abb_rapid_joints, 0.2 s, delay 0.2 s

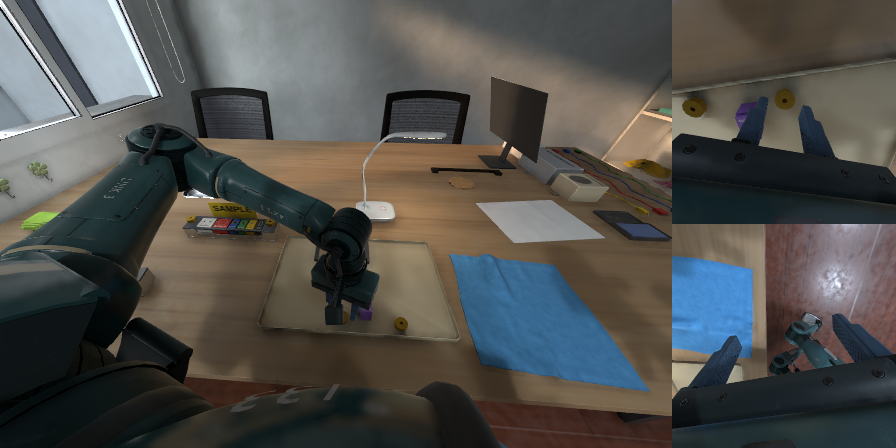R joints 133 85 -111 116 -77 107 -94, 340 -402 976, 0 1 -100, -81 -59 -1, 110. L joints 95 39 -107 127 -96 77 87, 331 118 800, 0 1 -100, 2 100 1, 38. Torso joints 290. Base. Head 24 40. Camera 107 35 1228, 70 31 -64, 41 -91 0
T_ROB_R: MoveAbsJ [132.7,85.4,-111.4,115.9,-77.3,107.2,-94.4], vmax, fine, tool0;
T_ROB_R: g_MoveTo 110.0;
T_ROB_L: MoveAbsJ [94.7,38.5,-107.1,127.1,-95.8,76.9,87.4], vmax, fine, tool0;
T_ROB_L: g_MoveTo 38.4;
Set_torso [290.1];
Set_base [0.0,0.0,0.0];
Set_head [23.9,40.1];

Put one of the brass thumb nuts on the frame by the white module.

T_ROB_L: MoveAbsJ [91.1,37.6,-109.5,125.3,-100.5,75.1,87.7], vmax, fine, tool0;
T_ROB_L: g_MoveTo 0.4;
Set_head [23.8,40.1];
